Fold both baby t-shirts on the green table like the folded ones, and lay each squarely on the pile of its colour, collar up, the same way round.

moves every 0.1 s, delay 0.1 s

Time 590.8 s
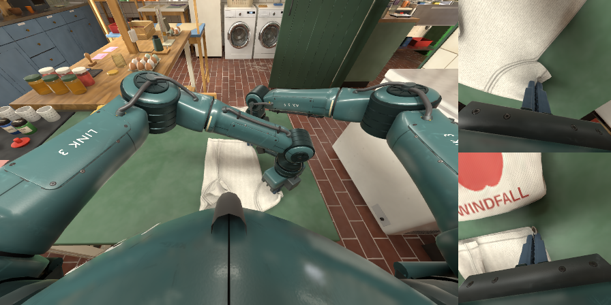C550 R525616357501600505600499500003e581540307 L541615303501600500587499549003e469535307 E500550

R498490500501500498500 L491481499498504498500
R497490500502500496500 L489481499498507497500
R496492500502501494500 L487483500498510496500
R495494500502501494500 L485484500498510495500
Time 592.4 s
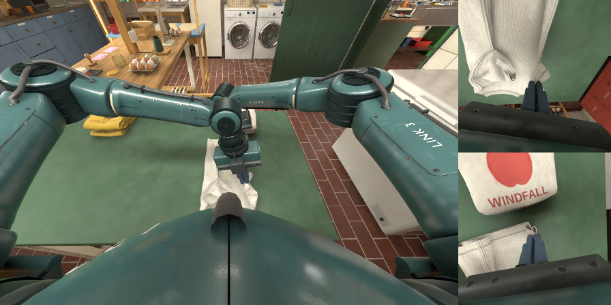C550 R517610357534593513594466498003e558535310 L513599302525596486596473491003e425533308 E500550

R494501500501500493500 L483505500501512493500
R494502500501501494500 L484506500501512493500
R494502500501501494500 L484507500501512494500
R494502500502500494500 L485508500501512494500
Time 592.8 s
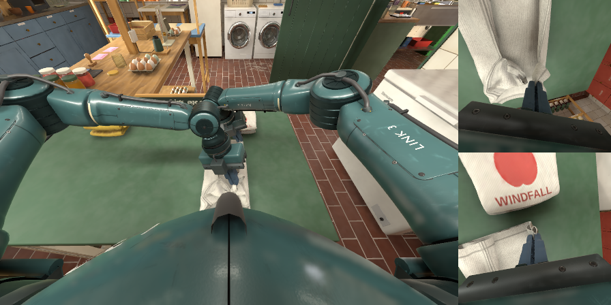C550 R514610357543589513590457497003e550537310 L506601302532593482590464474003e415537304 E500550

R494502500502500494500 L485508500502512493500
R494502500502500495500 L485509500502512493500
R494503500502500495500 L487510500502511494500
R496503500501500496500 L490509500502509495500
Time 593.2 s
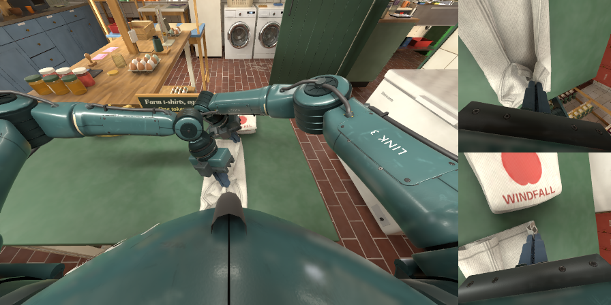C550 R512611357549585516587451495003e544539309 L500605302538590478580457459003e407542300 E500550

R497502500501500497500 L493507500502507496500
hold
L499501500
hold
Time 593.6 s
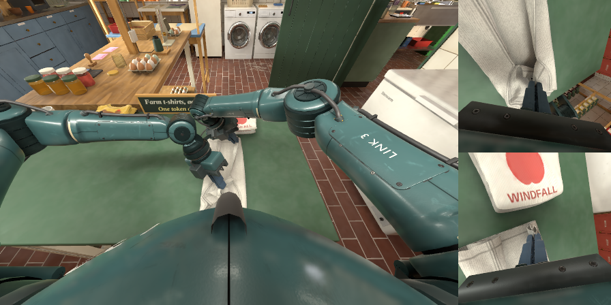C550 R511612357552584517585448495003e541540308 L498607302540589477576454453003e404544298 E500550

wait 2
R499502500500500499500 L498503501499502499500
R498504500500500498500 L495505501499503497500
R496505500501500497500 L493506501498502497500
R497503500501500498513 L494505501498502497513
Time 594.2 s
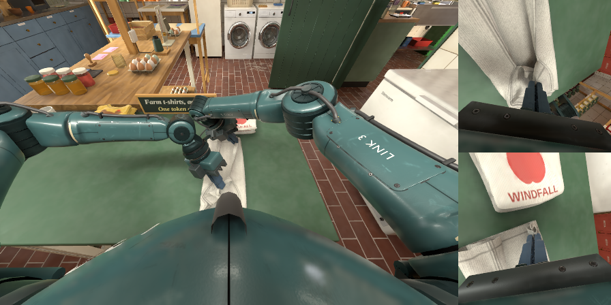C550 R510613357553583517584447495003e539541307 L497608303541588475573452452003e403546297 E500550

R498502500 L497504501
R499501501500500499500 L499501501
R499501500
L499500500
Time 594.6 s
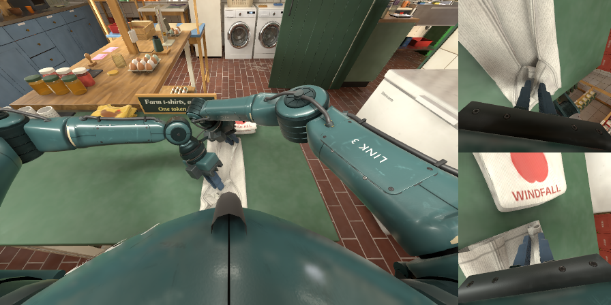C550 R509614357555582517583445494016e537542306 L496609303542586473572450451016e402547296 E500550

hold
hold
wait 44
R498500500 L499500500
R497500500 L497500500
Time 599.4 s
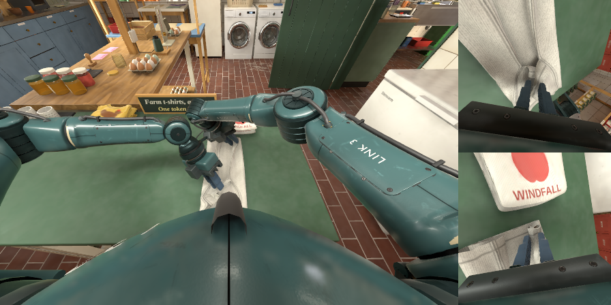C550 R509614357555582518583445494016e537542306 L496609303542587473572450451016e401547296 E500550

R494498499 L494498501
R491496499 L491495501
R487493499 L488493502
R486492498 L487491503
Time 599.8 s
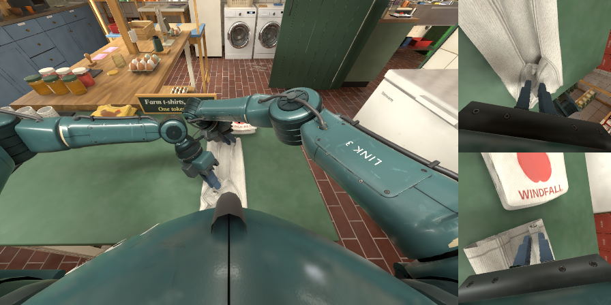C550 R505612357555582518583445494016e533542305 L492608303542587473572450451016e399546294 E500550

R486490498 L488489503
R487489498500500500506 L489489503500500500506e492491495
R491490498 L492490503
R494493498 L495491502
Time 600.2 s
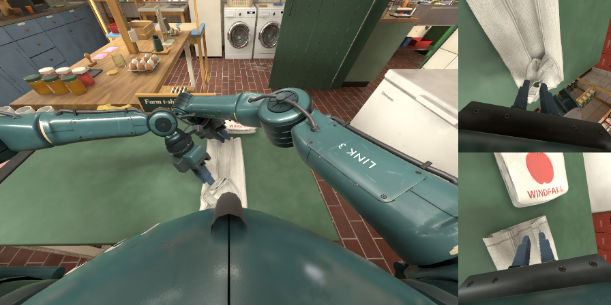C550 R500607356555582517583445494022e528541303 L487602305542587473572450451022e395542292 E500550

R497495499
L499499501
hold
hold
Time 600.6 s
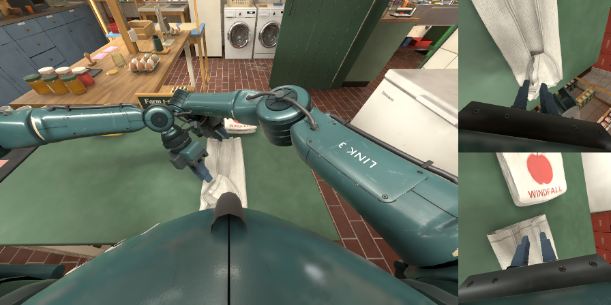C550 R499606355555582517583445494022e528540303 L487601305542587473572450451022e395541291 E500550

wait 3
R500496500e501494500 L500496500e501495500
R500489500e501488500 L500488500e501487500
R500480500e501481500 L501480500e500480500
R500475500e502475500 L500475499e500477499
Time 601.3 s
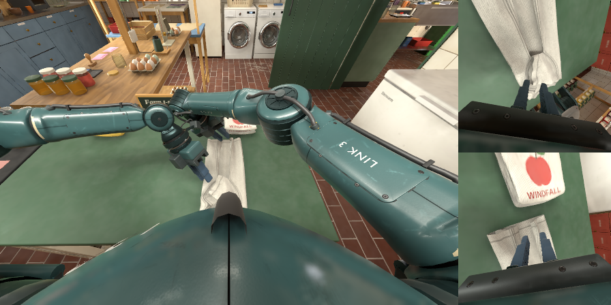C550 R499606355555582518583445494022e528539303 L487601305542587473572450451022e395540291 E500550

R500472500e502473501 L500472499e500477499
R500476500e502476501 L500476500e500477499
R500482500e501481500 L500481500e501480500
R500485501e500485500 L500484500e501483500
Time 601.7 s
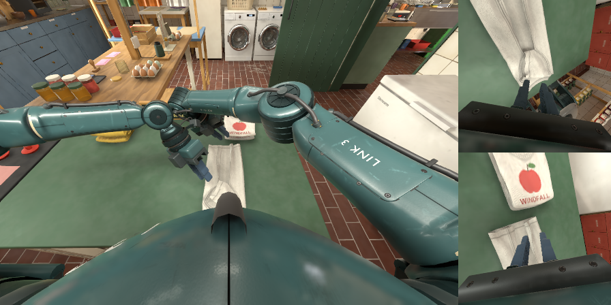C550 R499604355555582518583445494022e528538304 L487599305542587473572450451022e395539291 E500550

R500488500e501488500 L500488500e500488499
R500492500e500490499 L500493500e501490499
hold
hold
